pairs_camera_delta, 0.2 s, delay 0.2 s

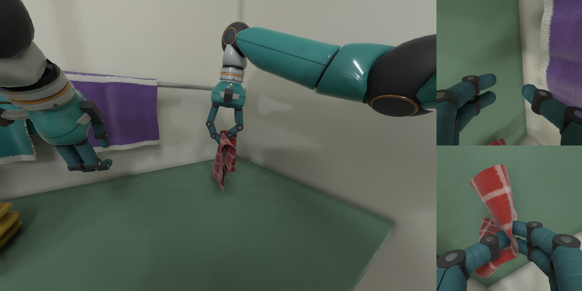R 11 -22 421, -14 93 34, -99 -14 -2, 0, tips 0 -6 142, 12 7 144, -12 9 145. L -244 13 310, -19 52 83, -20 -85 49, 29, tips 0 23 145, 12 -23 147, -12 -23 147. Base. Head -14 14. Camera 1088, 0 -97 -24

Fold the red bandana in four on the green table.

R: position x=+5 y=+0 z=-5 rotation rx=+2.0 ry=+12.8 rz=+9.5 thumb thumb_x=+0 thumb_y=+14 thumb_z=-7 index index_x=+0 index_y=-11 index_z=-5 middle middle_x=+0 middle_y=-14 middle_z=-6 | L: position x=+0 y=-1 z=+0 rotation rx=+0.1 ry=-0.1 rz=+0.0 grip=+1 thumb thumb_x=+0 thumb_y=+0 thumb_z=+0 index index_x=+0 index_y=+0 index_z=+0 middle middle_x=+0 middle_y=+0 middle_z=+0 | base forward=+0 left=+0 turn_left=+0.0
